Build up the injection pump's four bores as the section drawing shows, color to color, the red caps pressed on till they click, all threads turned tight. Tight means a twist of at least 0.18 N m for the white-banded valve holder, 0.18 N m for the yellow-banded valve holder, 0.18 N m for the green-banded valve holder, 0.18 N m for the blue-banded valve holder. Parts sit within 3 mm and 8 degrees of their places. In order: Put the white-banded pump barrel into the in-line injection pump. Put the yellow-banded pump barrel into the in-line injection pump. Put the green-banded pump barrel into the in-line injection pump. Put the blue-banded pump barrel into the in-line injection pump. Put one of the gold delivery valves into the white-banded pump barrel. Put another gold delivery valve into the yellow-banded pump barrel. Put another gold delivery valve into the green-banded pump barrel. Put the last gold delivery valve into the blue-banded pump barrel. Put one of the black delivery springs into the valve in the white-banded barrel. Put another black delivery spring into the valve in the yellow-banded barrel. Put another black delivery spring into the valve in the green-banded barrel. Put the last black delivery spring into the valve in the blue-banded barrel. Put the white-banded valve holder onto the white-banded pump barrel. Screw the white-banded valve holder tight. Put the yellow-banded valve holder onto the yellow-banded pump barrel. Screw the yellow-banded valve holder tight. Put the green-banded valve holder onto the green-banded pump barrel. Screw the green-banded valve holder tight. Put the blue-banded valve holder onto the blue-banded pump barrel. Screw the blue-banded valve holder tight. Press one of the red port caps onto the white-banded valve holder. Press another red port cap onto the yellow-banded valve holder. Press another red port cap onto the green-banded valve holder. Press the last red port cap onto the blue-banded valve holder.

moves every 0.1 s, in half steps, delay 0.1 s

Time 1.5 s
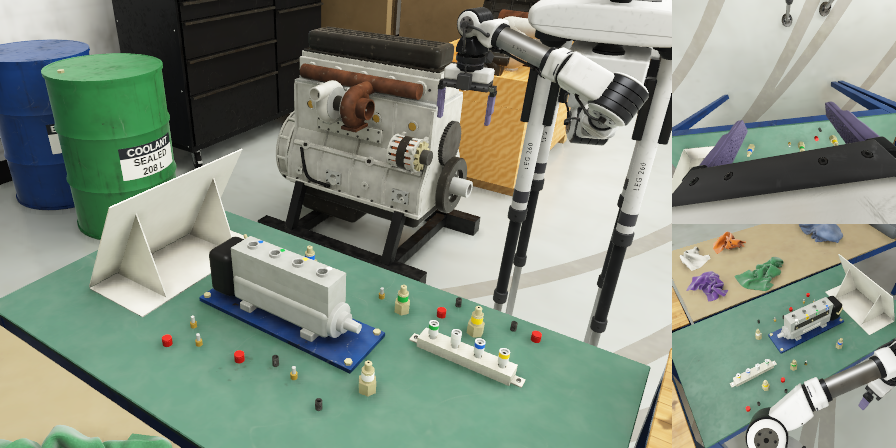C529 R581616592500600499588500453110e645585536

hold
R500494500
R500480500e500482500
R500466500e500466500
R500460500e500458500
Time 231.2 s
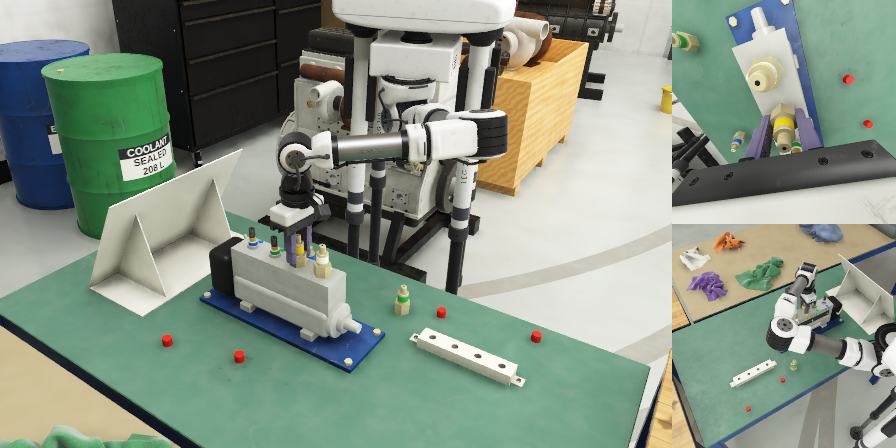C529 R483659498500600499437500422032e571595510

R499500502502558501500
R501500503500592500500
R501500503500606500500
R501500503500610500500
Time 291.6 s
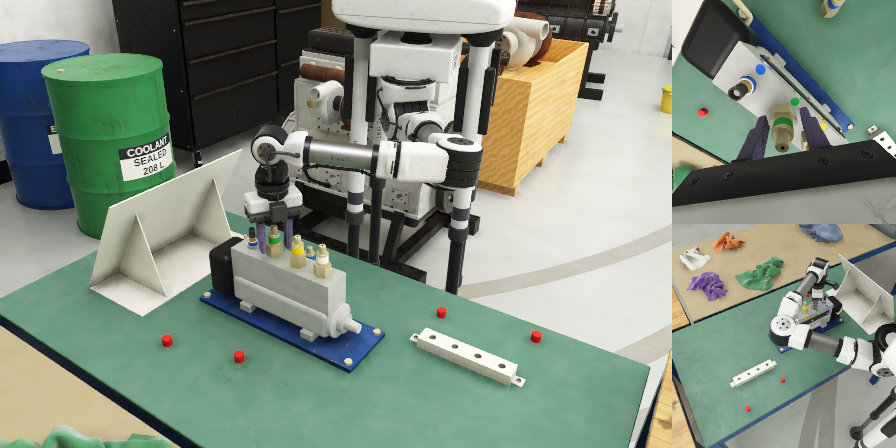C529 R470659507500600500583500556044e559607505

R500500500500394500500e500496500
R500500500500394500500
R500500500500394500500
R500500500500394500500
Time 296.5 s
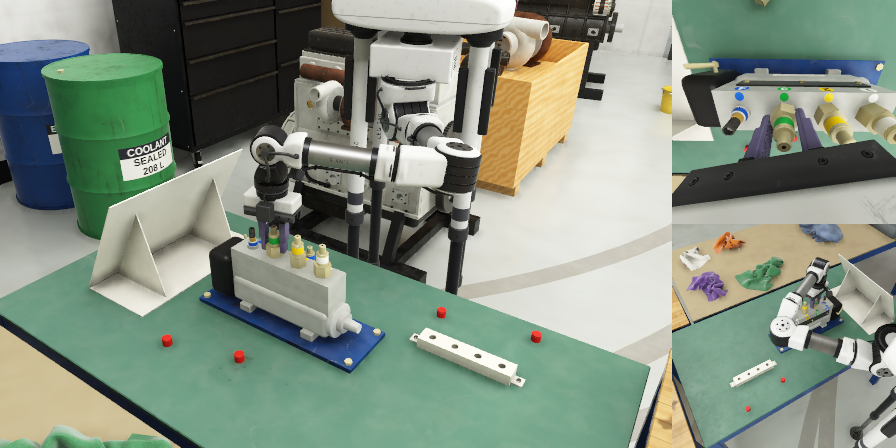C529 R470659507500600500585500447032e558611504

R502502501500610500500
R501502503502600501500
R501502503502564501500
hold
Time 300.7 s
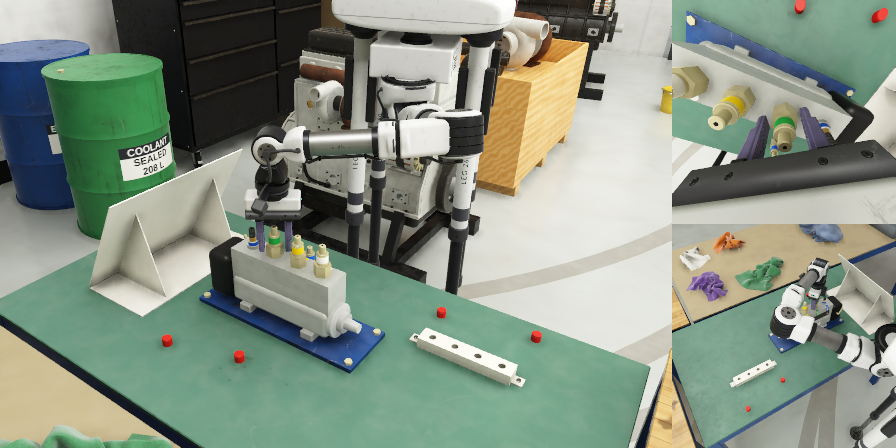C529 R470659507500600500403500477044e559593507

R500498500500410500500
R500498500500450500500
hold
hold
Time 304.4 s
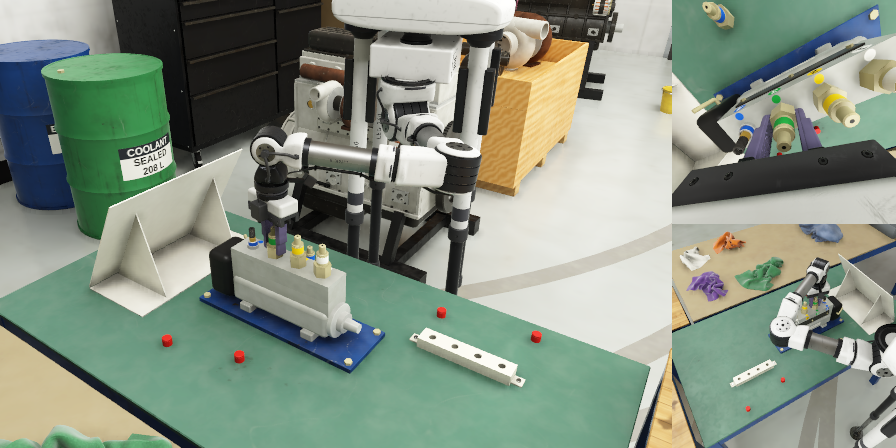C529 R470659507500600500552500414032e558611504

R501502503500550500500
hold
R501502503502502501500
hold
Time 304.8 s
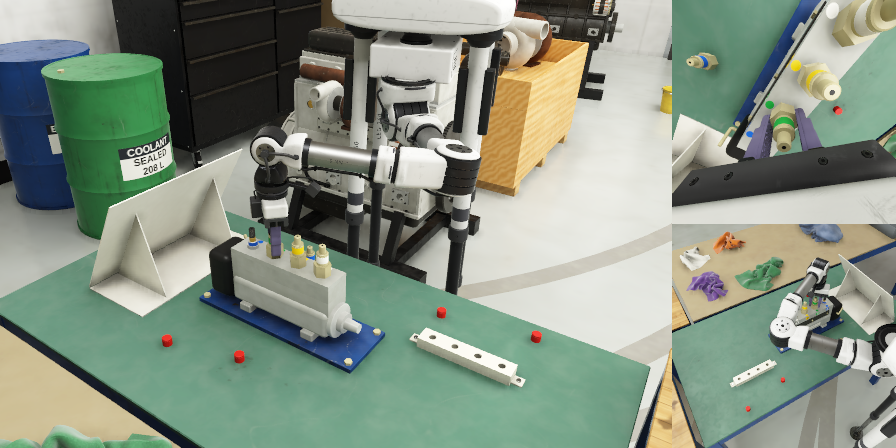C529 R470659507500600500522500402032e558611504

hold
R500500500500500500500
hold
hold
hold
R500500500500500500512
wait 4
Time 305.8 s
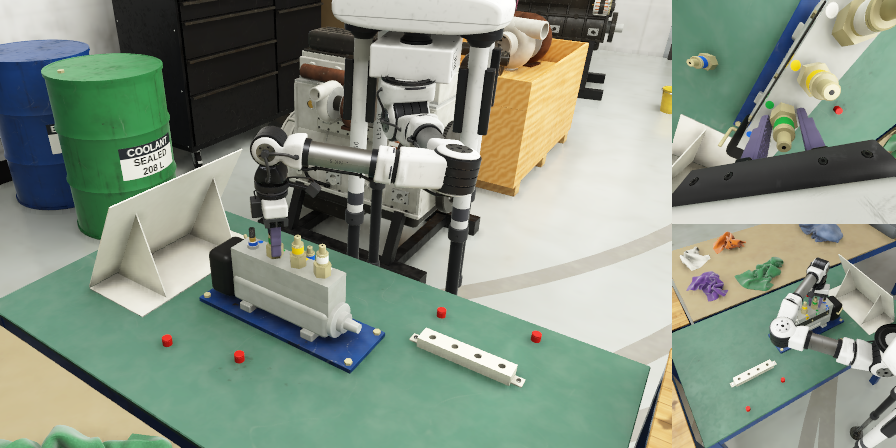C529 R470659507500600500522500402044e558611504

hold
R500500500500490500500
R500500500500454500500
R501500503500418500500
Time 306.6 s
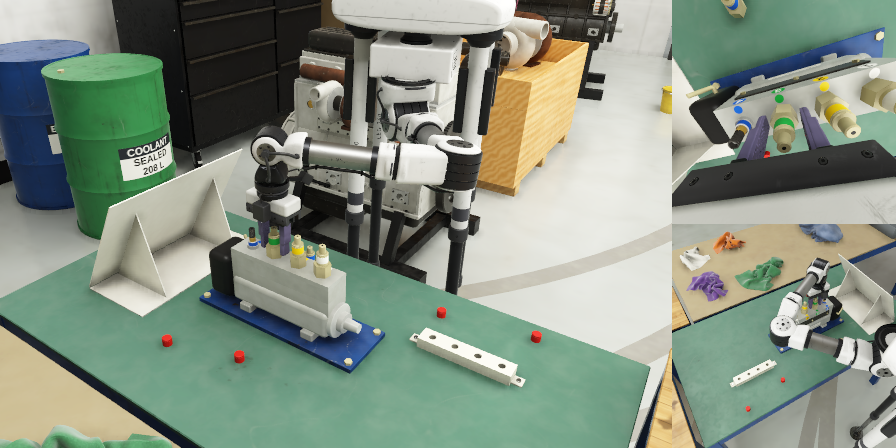C529 R470659507500600500590500457044e559608505

R500500500500400500500
R500498500500400500500
R500500500502400501500e502496501
R500500500502400501500
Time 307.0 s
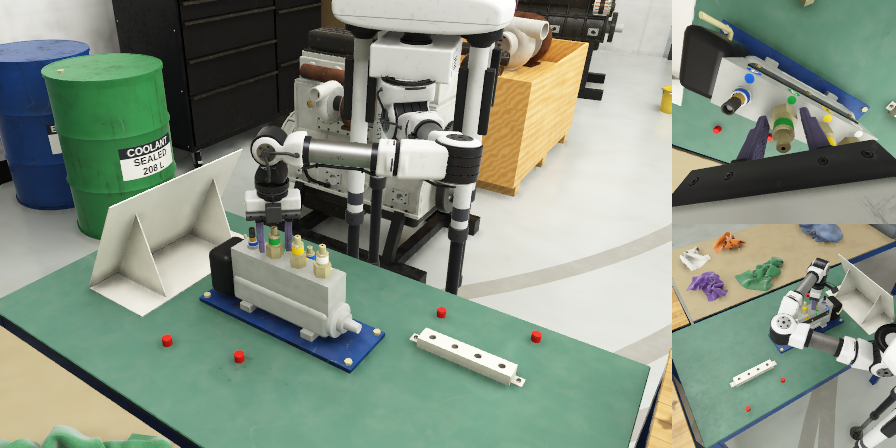C529 R470659507500600500595500530044e559606505

R500500500500398500500
R500500500500398500500
R500500500500400500500
R500500500500400500500
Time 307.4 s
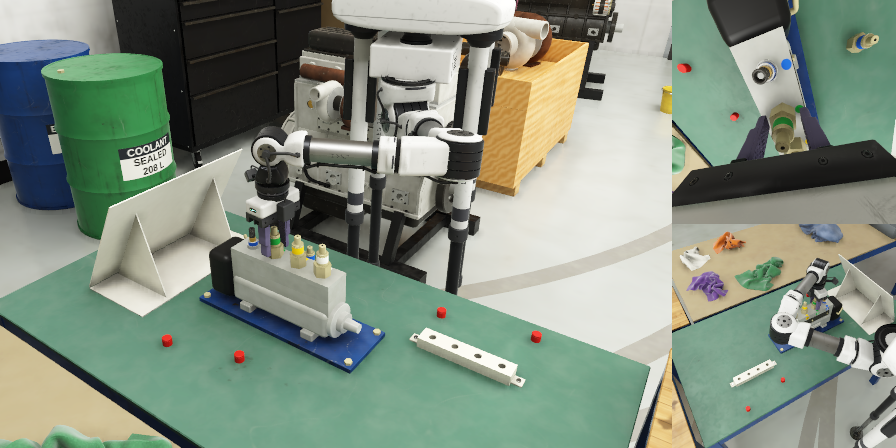C529 R470659507500600500548500588044e559603505

R500500500500400500500
R500500500501400498500
R500500500500398500500e499490502
R500500500500398500500
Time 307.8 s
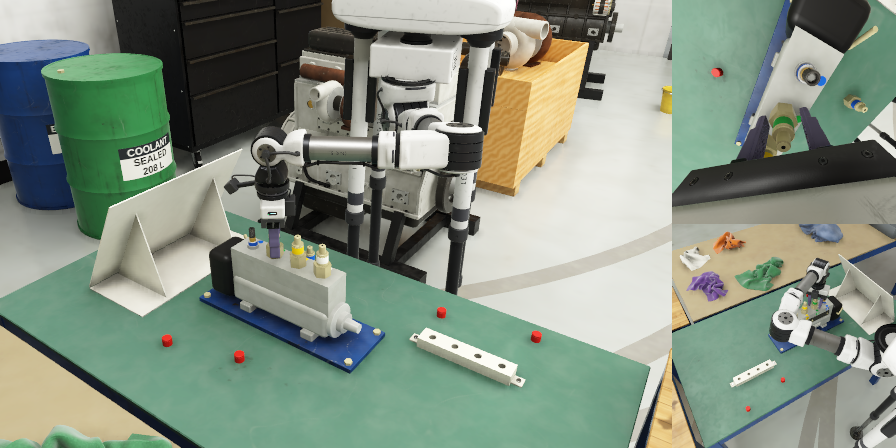C529 R470659507500600500474500596044e559600506

R500498500500400500500
R500498500500400500500
R500500500500400500500
R500500500500408500500
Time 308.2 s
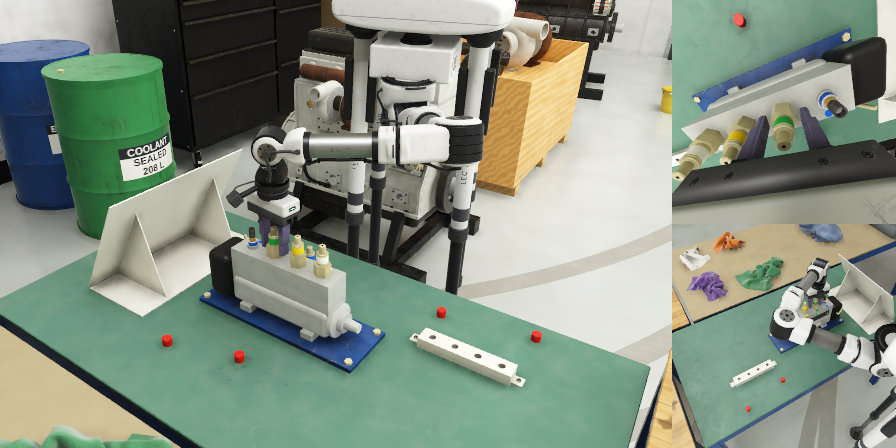C529 R470659507500600500415500552044e559596507

R500500500500446500500
R500500500500482500500
hold
R500500500500500500460
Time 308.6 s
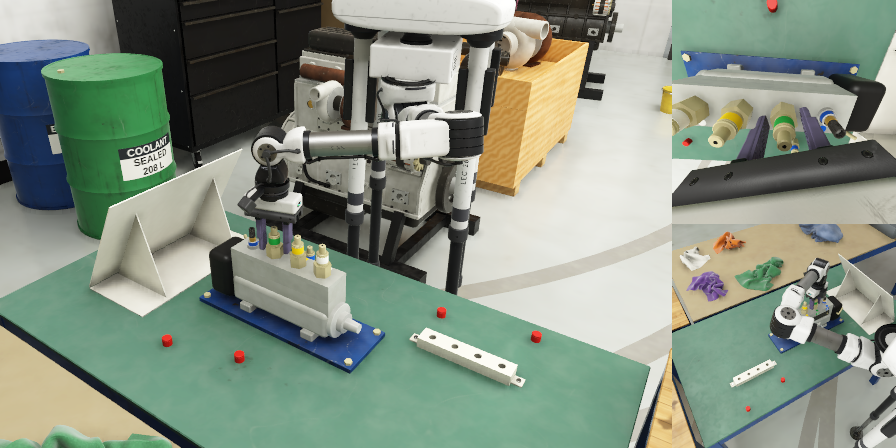C529 R470659507500600500404500529044e559594507

R500500500500502500460
R500500500500502500460
R500500500500500500500
R500500500500500500468
hold
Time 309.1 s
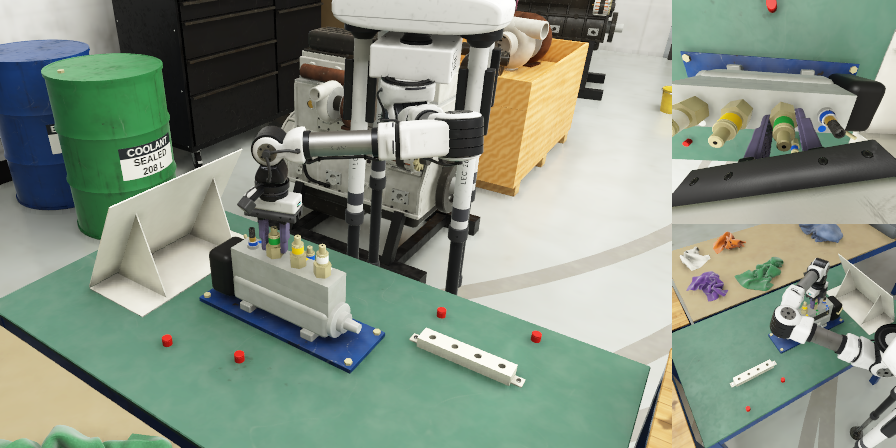C529 R470659507500600500405500530032e559595507

R500500500500510500500
R500500500500548500500
R500500500500588500500
R500500500500606500500
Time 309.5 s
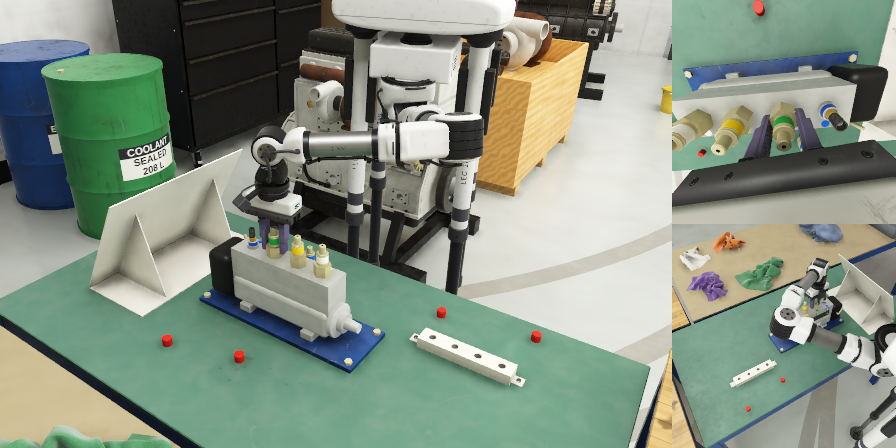C529 R470659507500600500421500561032e559596507

R500500500500608500500
R500500500500608500500
R500500500500608500500e500524496
R500500500500608500500
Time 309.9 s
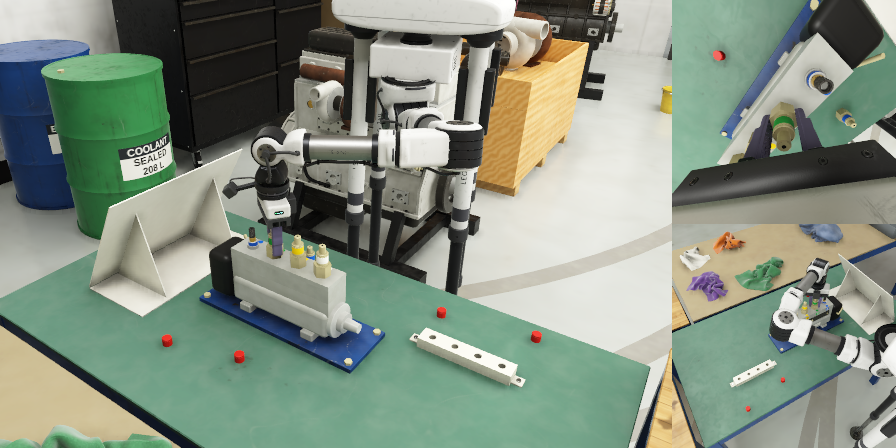C529 R470659507500600500490500599032e559601506

R499500502499608502500
R499500502499608502500
R499500502500608500500
R499500502500608500500
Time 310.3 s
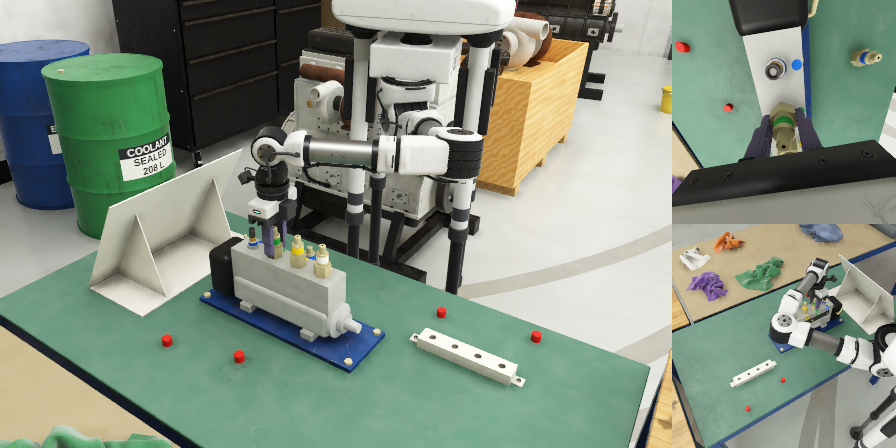C529 R470659507500600500565500576032e559604505

R501500503500608500500
R501500503500608500500
R501500503500608500500
R500500504502608501500e501518498
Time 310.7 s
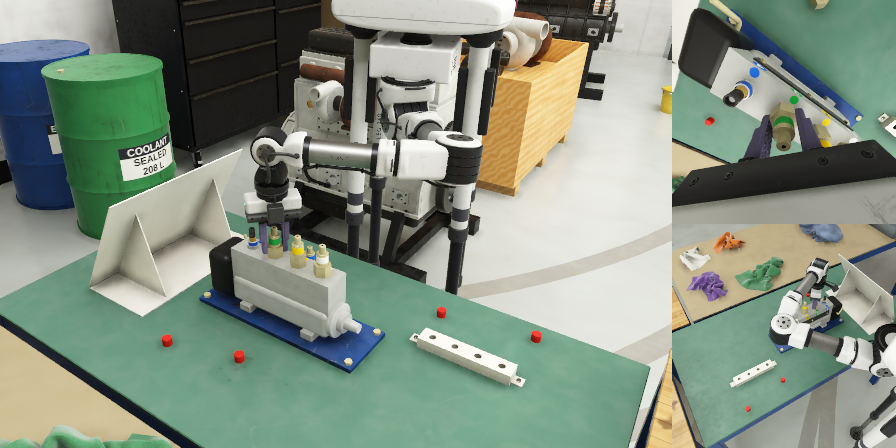C529 R470659506500600499600500505032e559607505

R500502504502604501500
R501502503500588500500
R503502503502570501500
R503500503502554501500
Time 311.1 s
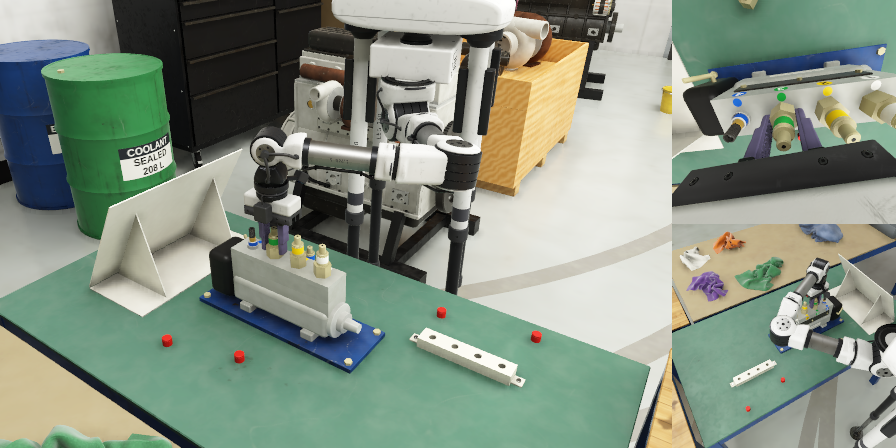C529 R469659506500600500582500442032e559609505

R503500503500544500500
R503500503500536500500
R503500503500530500500
R503500503500522500500
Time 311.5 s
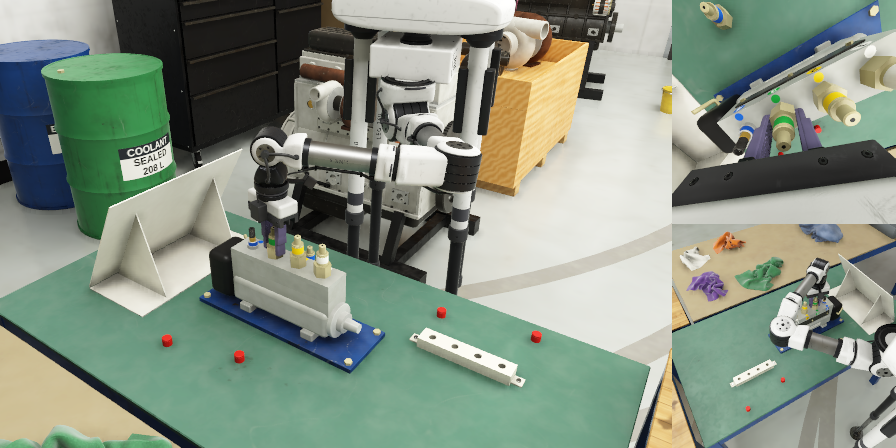C529 R469659507500600499563500422032e559610505

R503500503500516500500
R503500503500512500500
hold
R503500503501504498500
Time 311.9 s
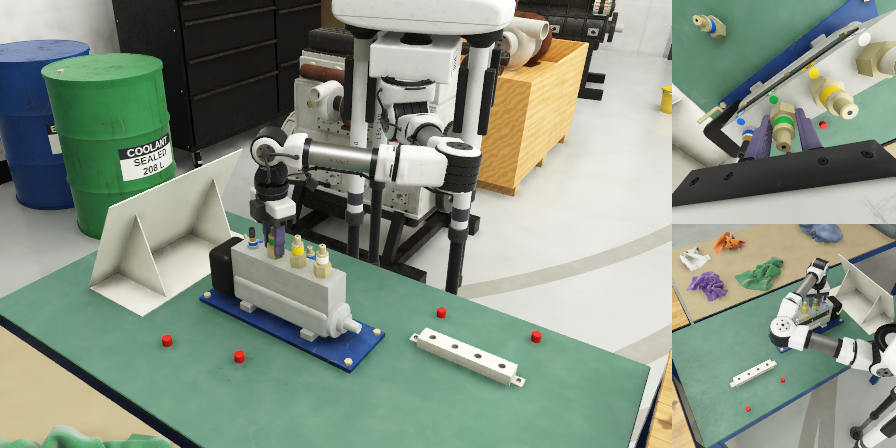C529 R469659507500600499556500417032e559610505

R503500503501504498500
R503500503502504501500
R503500503502504501500
hold
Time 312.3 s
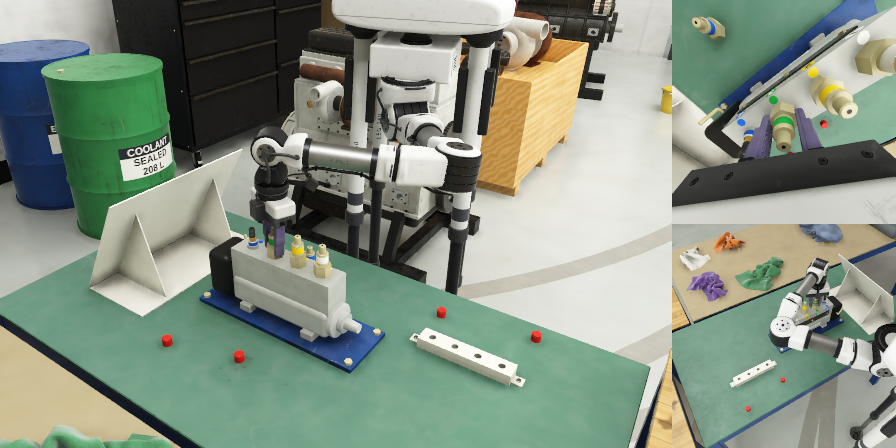C529 R469659507499600499554500416032e559610505

R503500503501502498500
hold
hold
R500500500500500500500
hold
hold
hold
R500500500500500500512
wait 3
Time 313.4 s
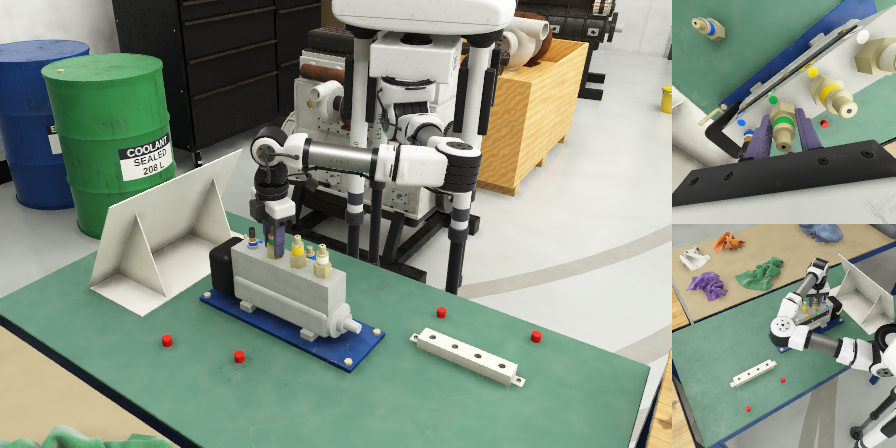C529 R469659507500600499554500416033e559610505

hold
hold
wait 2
R502480501500502500500
R504458502
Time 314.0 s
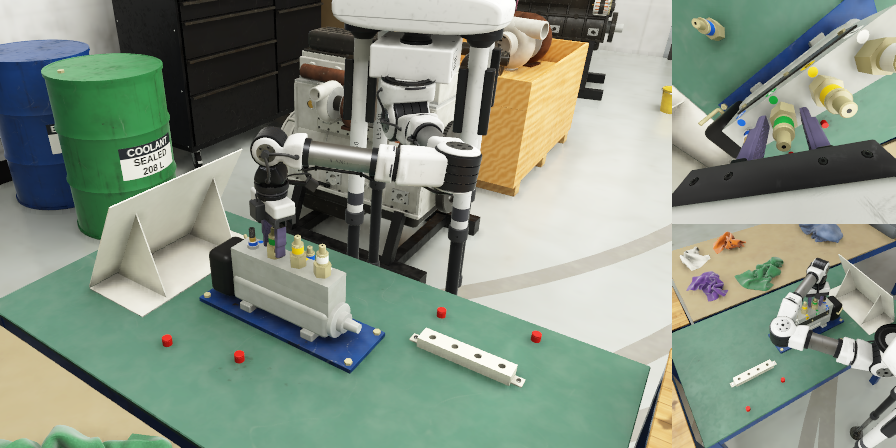C529 R469658507500600499554500416044e559609505

R504428502501494498500
R502412505503482499506
R508432526502454501500
R516470547500424500500
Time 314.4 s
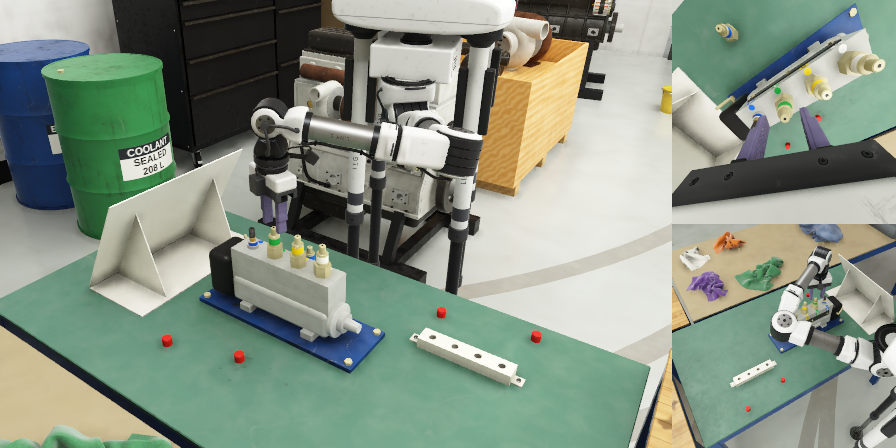C529 R471642509500600500567500426044e559601506

R522506558500410500500
R523532561501406498500
R522540558501404498500
R521540556502404501500
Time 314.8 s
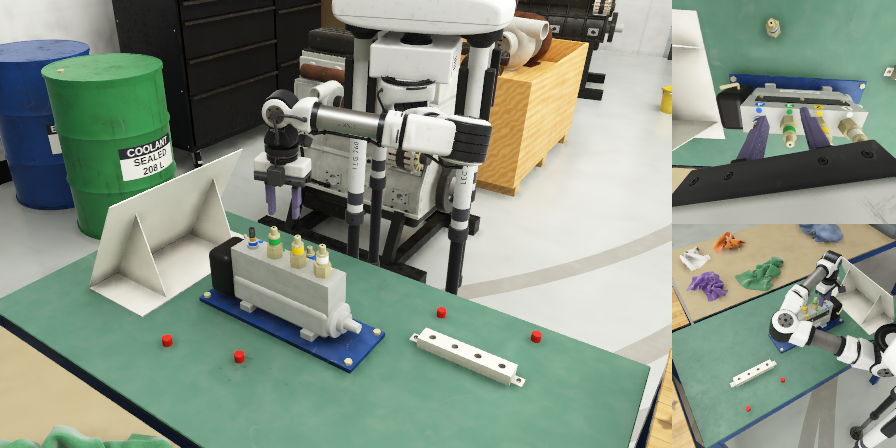C529 R475647522500600499599500487050e563596507

R520538553502404501500
R520536553503406499500
R520536553501406498500
R520538553500404500500
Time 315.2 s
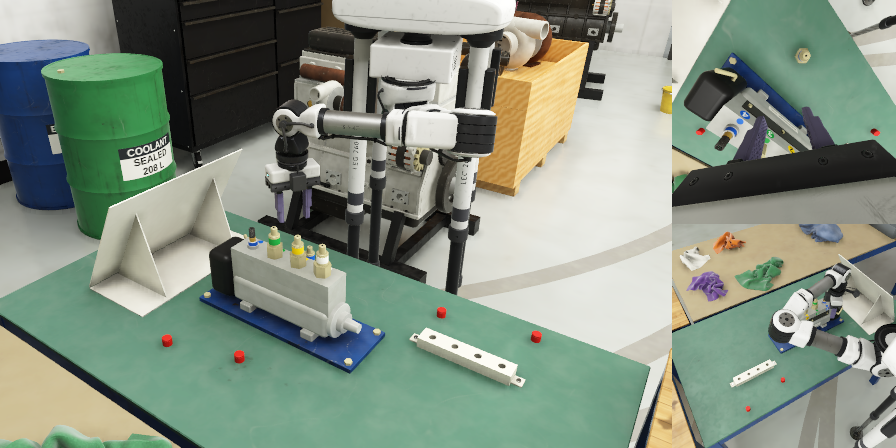C529 R479656534500600500584500555050e565592509

R519538555502404501500
R521540556502404501500
R520550558500406500500
R519558555500410500500
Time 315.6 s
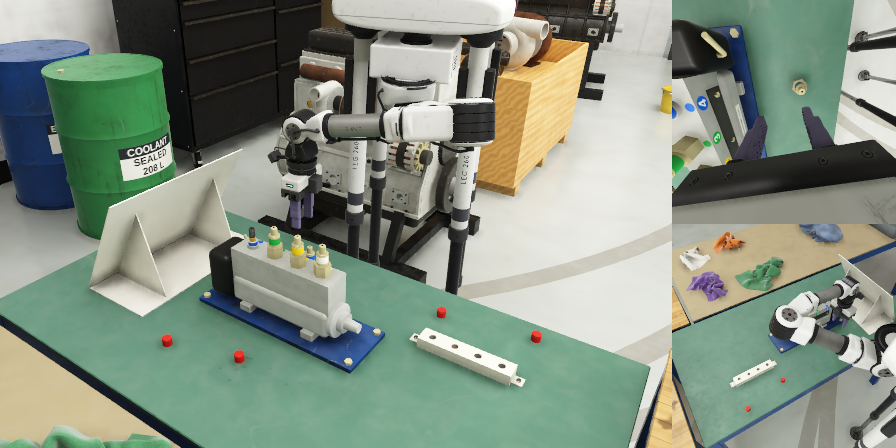C529 R483665546500600499527500596050e563588510

R515562540500422500500
R510562522502440501500
R505550509502468501500
R501532503500488500500
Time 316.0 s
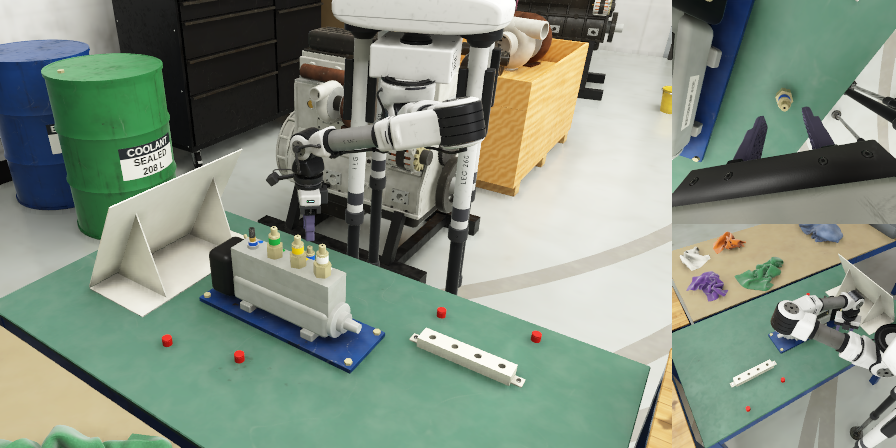C529 R486678552500600500483500599050e558590508

R500518500
R498508499
hold
R500500500
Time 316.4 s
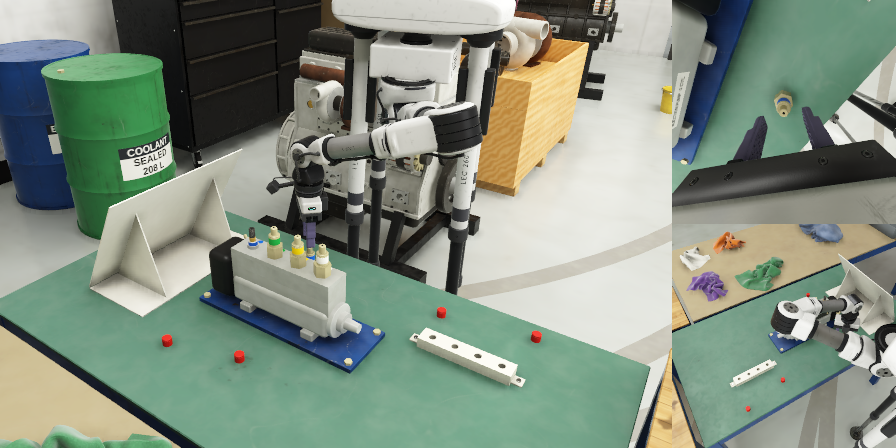C529 R485680552500600500482500598050e557591508

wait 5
R501514498
R502532496
R501548498500502500500
R500558500
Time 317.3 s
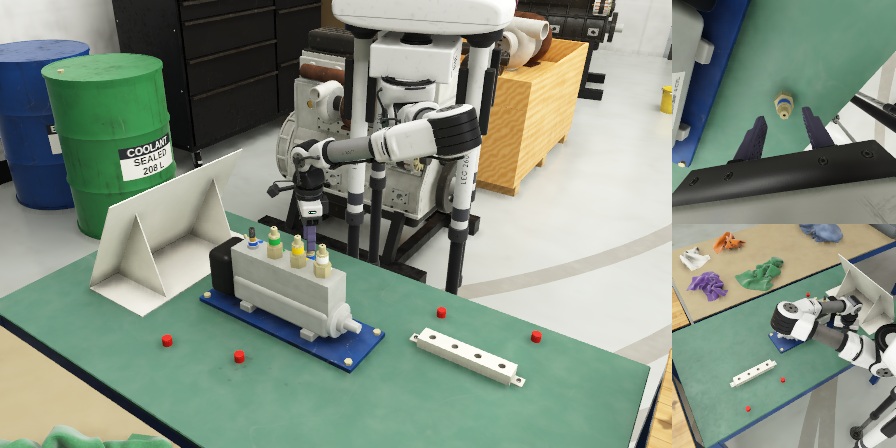C529 R486685551500600500482500598050e556595506

R500556500
R501548503
R501534503
R500520500
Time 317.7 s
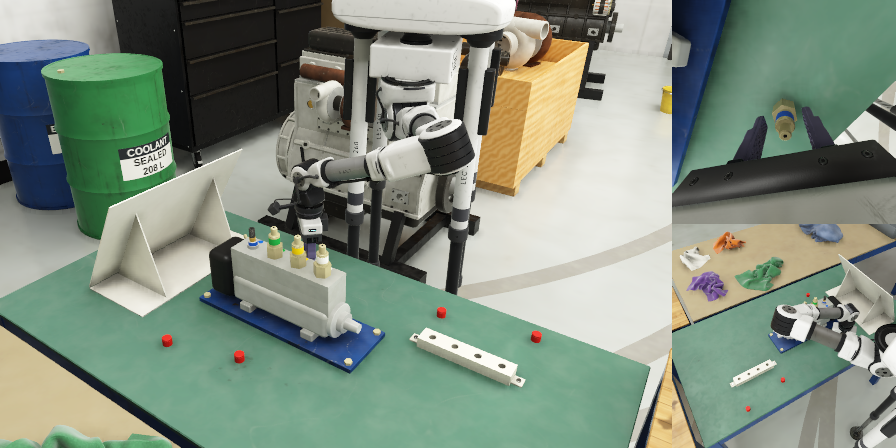C529 R486696552500600500482500598050e552602505

R500510500
R500506500
hold
hold
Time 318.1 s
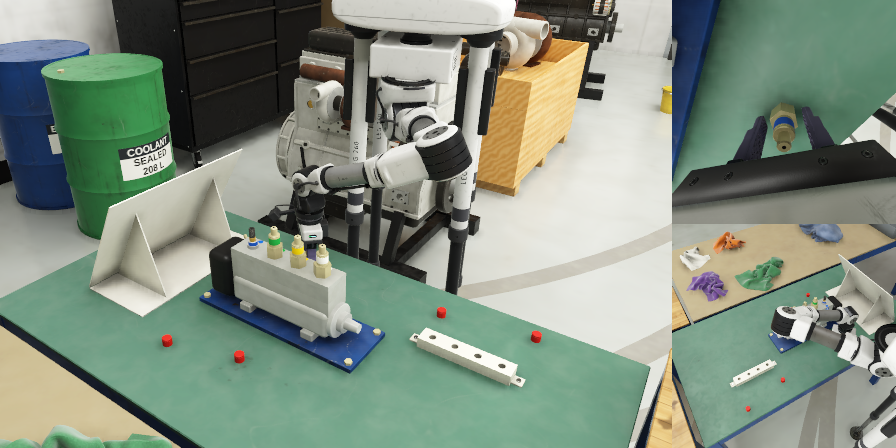C529 R486699552500600500482500598050e552603505

R500500500500500500460
R500500500500500500460
R500500500500500500460
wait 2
R500498500500500500461
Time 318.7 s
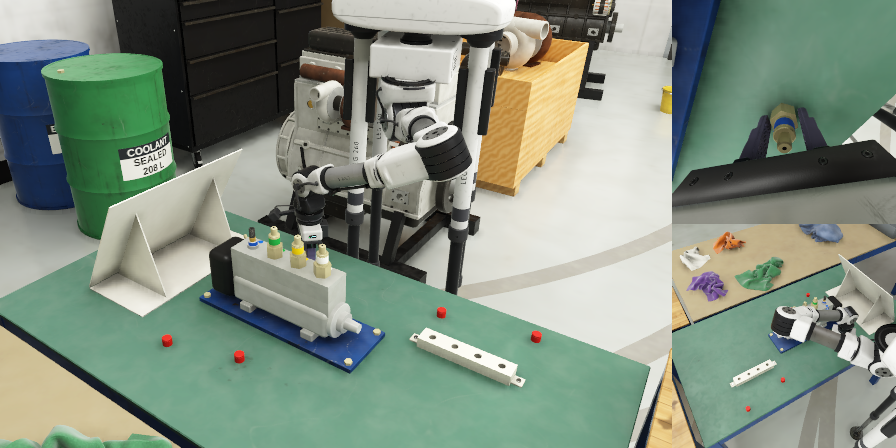C529 R486699552500600500482500598032e552603505

hold
hold
R500500500
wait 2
R500480500500496500500
R498454499500486500500
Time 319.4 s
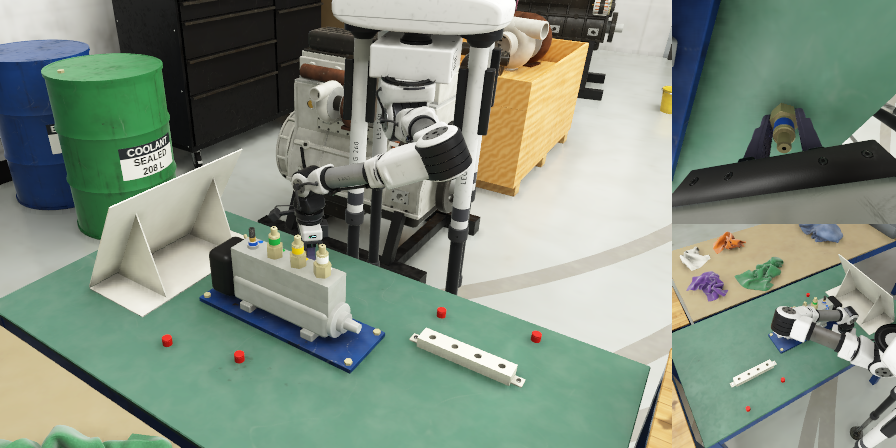C529 R486697552500600500481500598032e553602505

R496426494500464500500
R491404487503440499500
R481398478503420499500
R472404470500410500500
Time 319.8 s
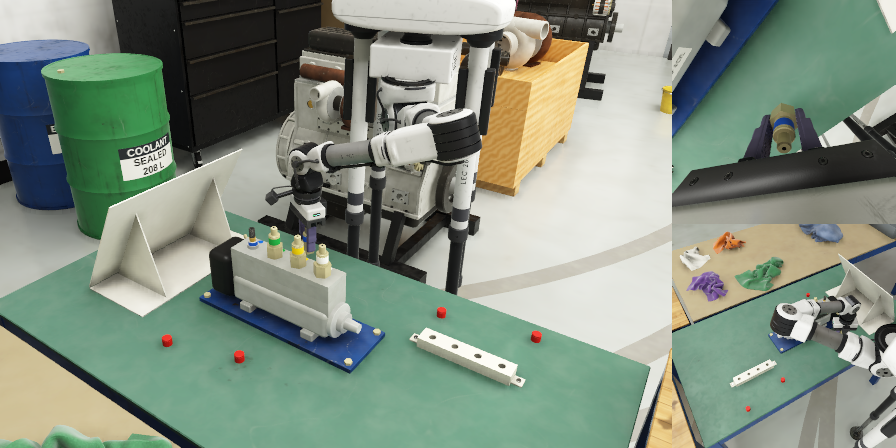C529 R484678549500600500443500582032e558592508

R465414462500406500500e507476510
R460424457501404498500e497496501
R456436451501404498500e489494499
R453442445500404500500e481500498
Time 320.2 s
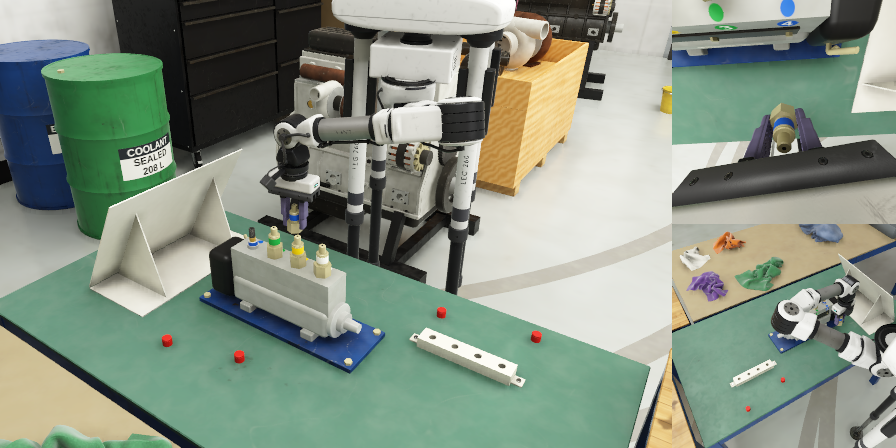C529 R475661539500600500403500524032e558587509

R449444443500404500500e476490500
R448444441500404500500e470492499
R445442437498406499500e463494498
R443444436498412499500e456482504
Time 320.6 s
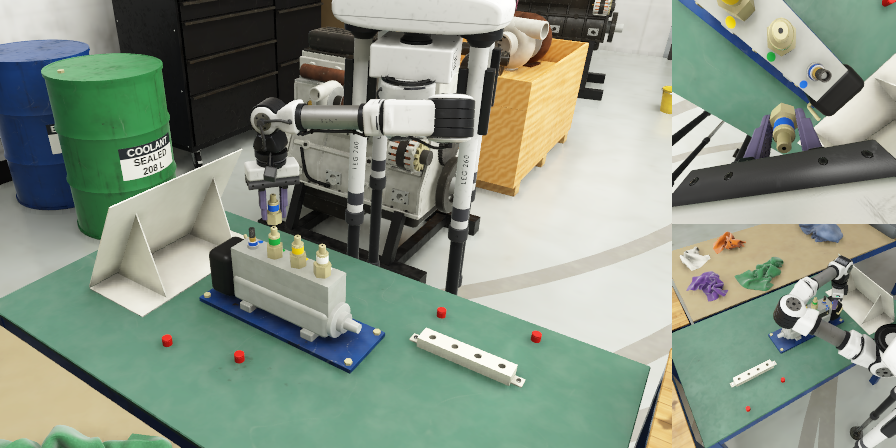C529 R464649526500600500411500454032e552587508

R447456443500430500500
R458474452500450500500
R476498471500470500500
R492516490498486499500
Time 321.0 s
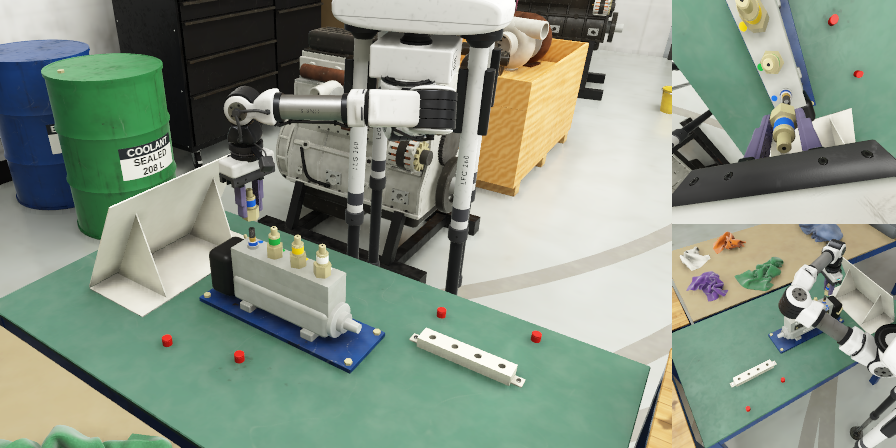C529 R455643516500600501437501422032e544583509

R498518499
hold
R502502501
hold
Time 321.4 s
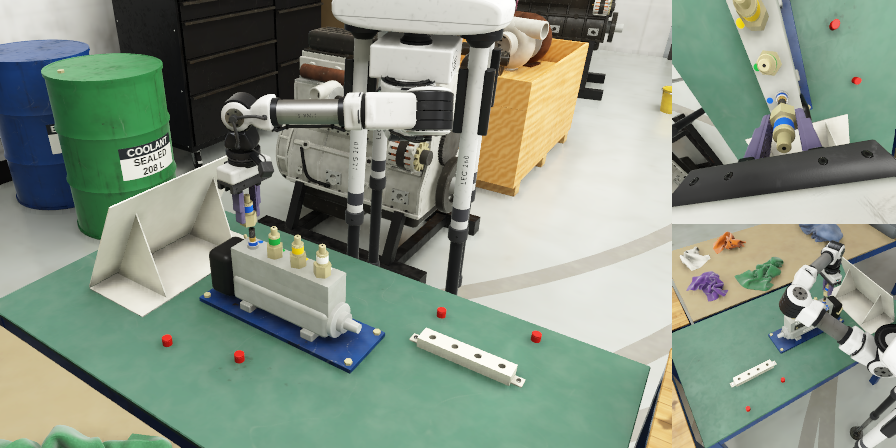C529 R455646516500600500438500421032e544584509

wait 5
R501500498
R503502497
R508504497
R508506497
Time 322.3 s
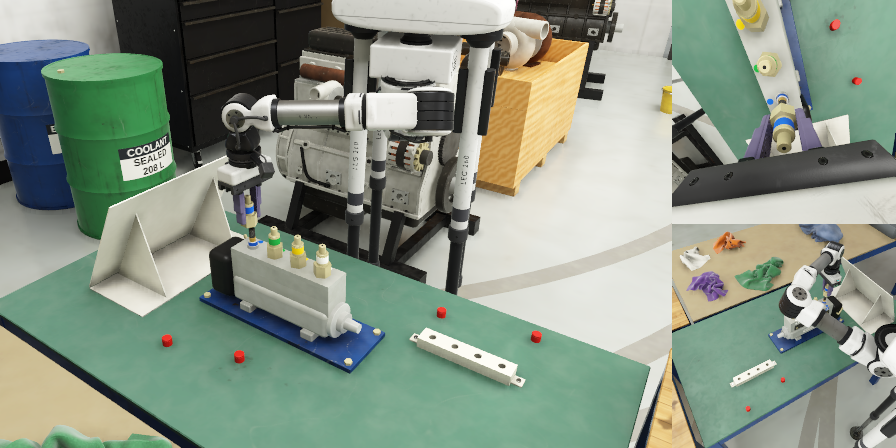C529 R456646516500600500438500421032e545584509

R503508497
R501510498
R500510500
R500510500
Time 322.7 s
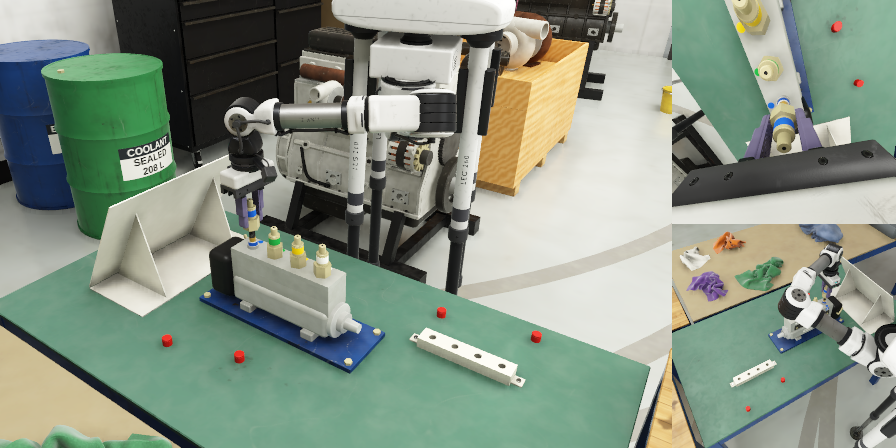C529 R457648515501600500438500421032e545585509

R500510500
R500510500
R500510500
R500510500
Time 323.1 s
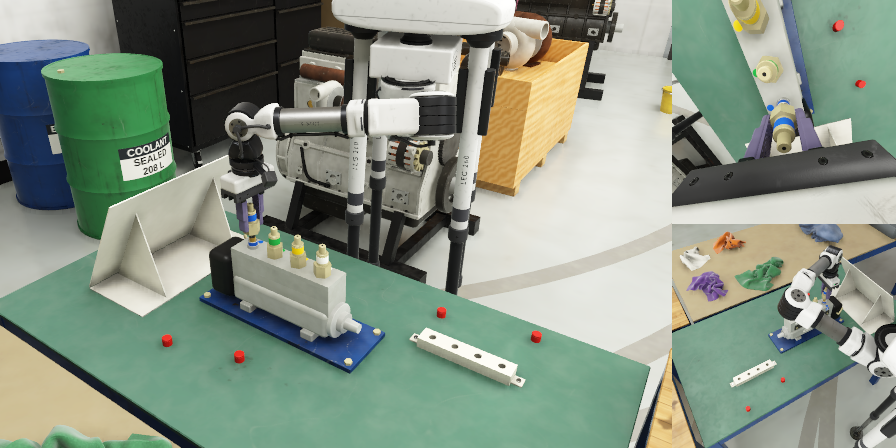C529 R457651515500600500438500421032e545586508

R500510500
R500510500
R500510500
R500508500499502502500
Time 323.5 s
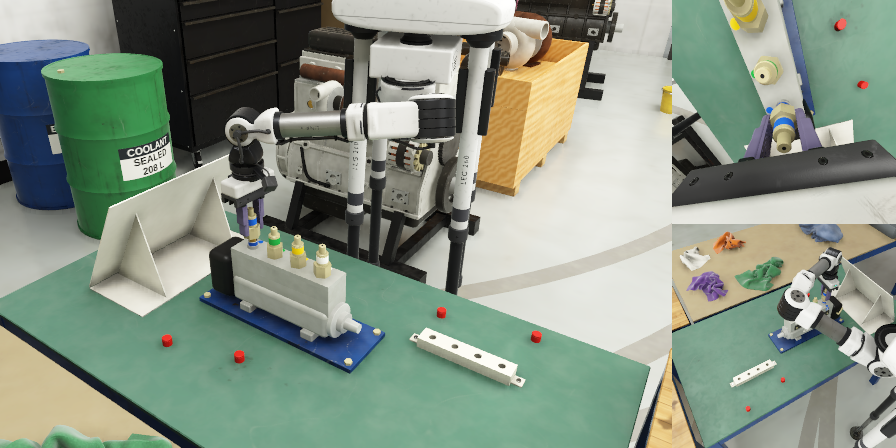C529 R457653515501600500438500421032e545587508

R500506500499512502500
R502504501500512500500
R502502501500498500500
R499504502500486500500
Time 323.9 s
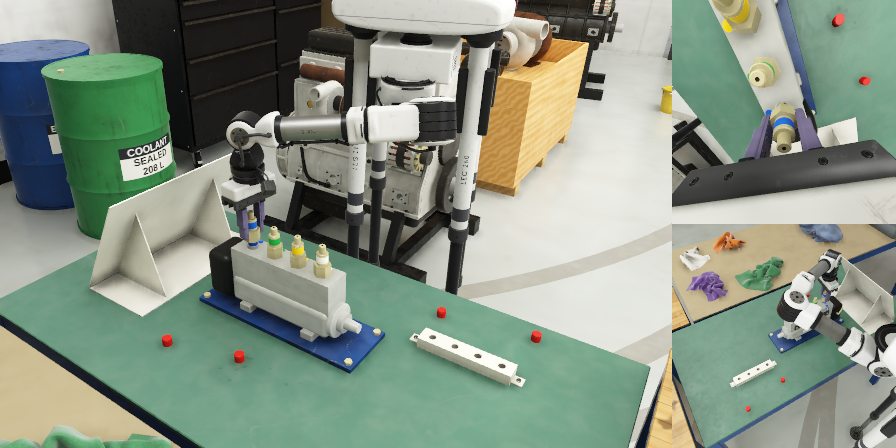C529 R457655515500600500434500425032e546588508

R500506500
R502510501
R502510501
R500510500
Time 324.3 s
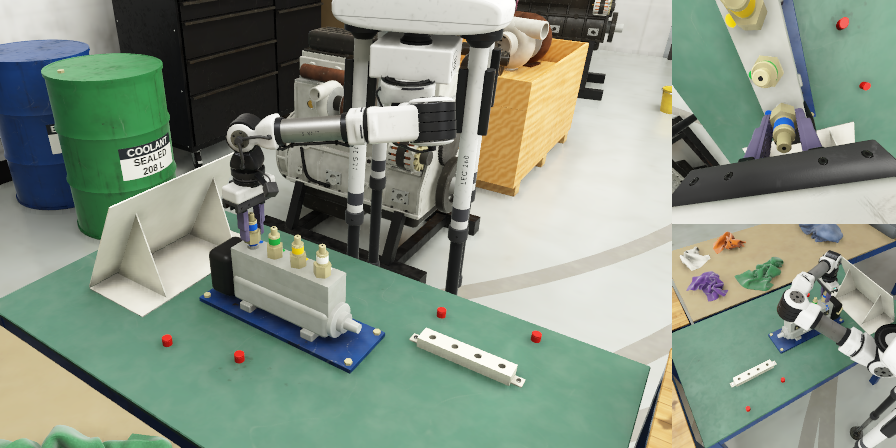C529 R457657515500600500439500421032e545588508

R500508500
R500504500
R500500500
hold
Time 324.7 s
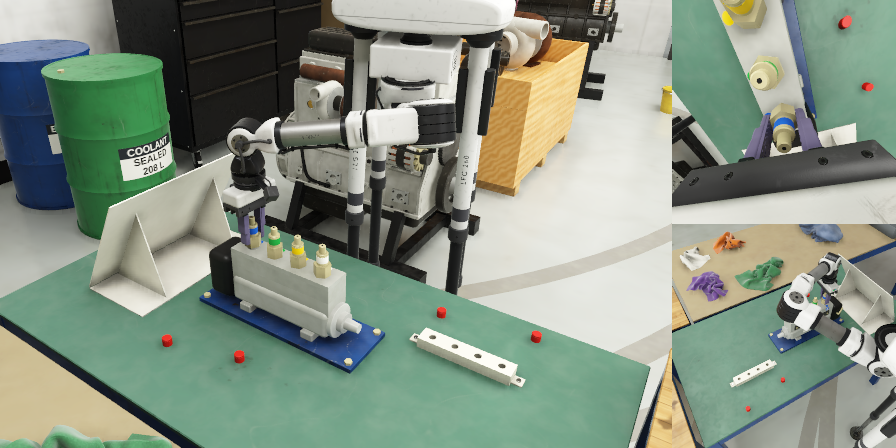C529 R457658515500600500439500421032e545589507

hold
R500500500502544501500
R500500500502590501500
R500500500500606500500
R499500502500606500500e502530492
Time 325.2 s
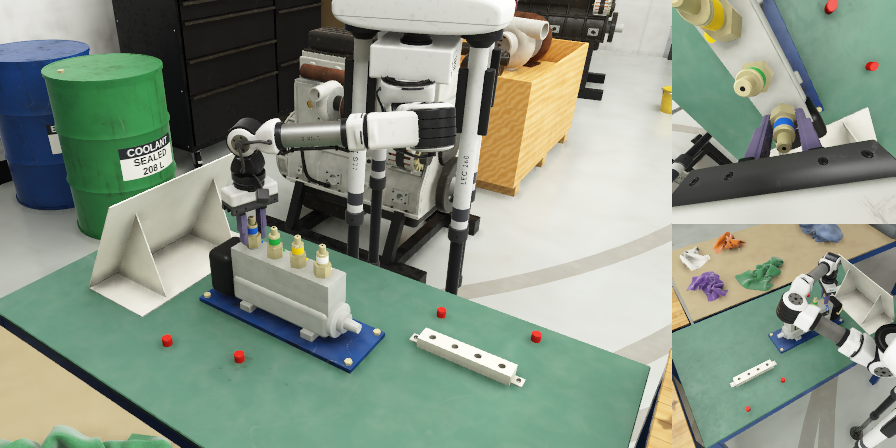C529 R457658515500600500411500454032e545592506

R499500502500606500500
R501500503500606500500
R502500501501608503500
R502500501501608503500
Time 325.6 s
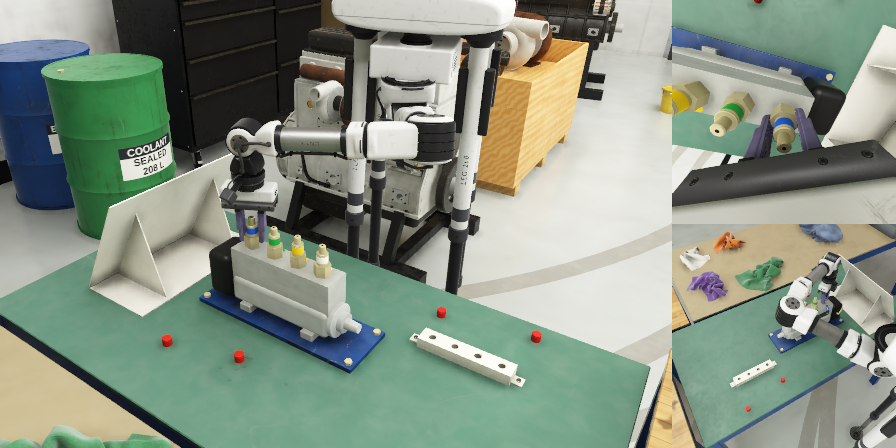C529 R457658515500600500405500532032e546598505

R502500501499606502500
R501500503500606500500
R502500501500608500500
R502500501502608501500
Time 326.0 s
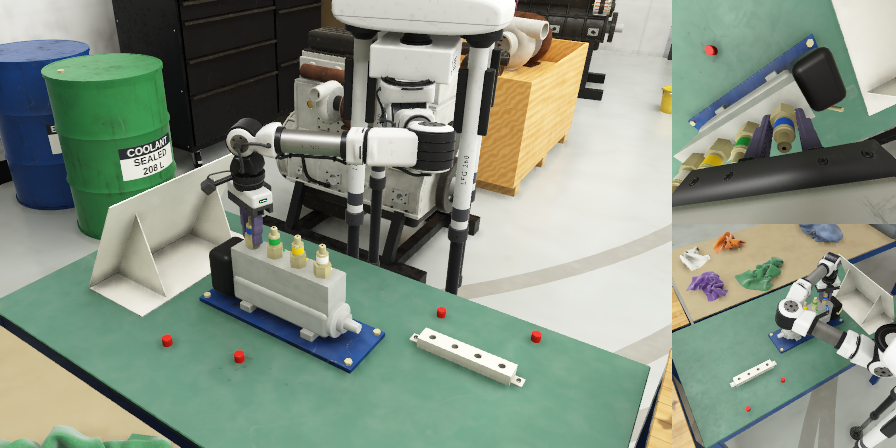C529 R457658515500600500457500590032e545601504

R502500501502606501500
R502500501502606501500
R502500501502606501500e502524496
R502500501502606501500
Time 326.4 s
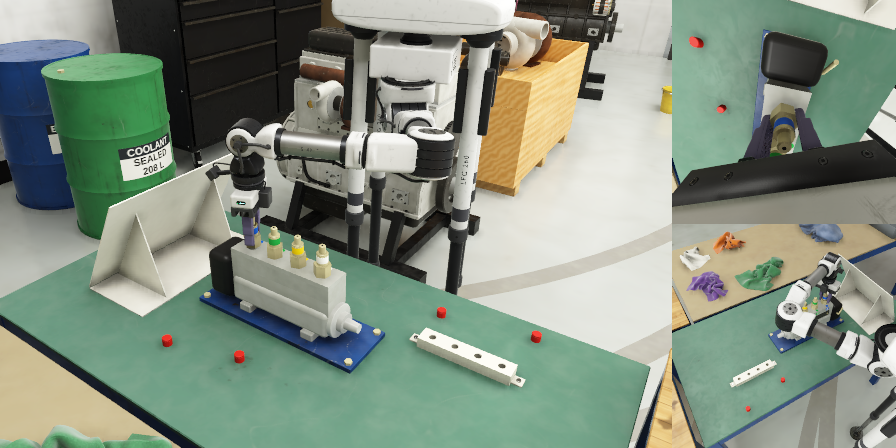C529 R457658515500600500536500593032e545605504

R502500501502608501500
R503500499500608500500
R503500499500606500500
R503500499502606501500
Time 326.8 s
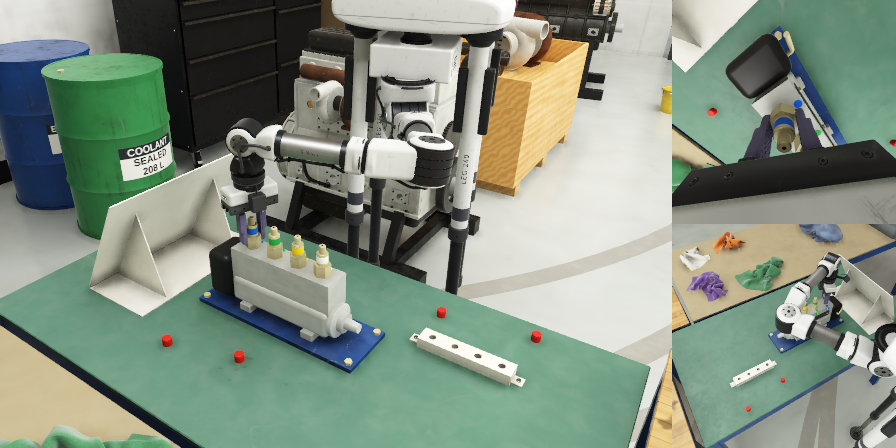C529 R457658515500600500592500539032e545608504

R503500499501606503500
R503500499499606502500
R501500498499608502500
R500500500499608502500e498518499
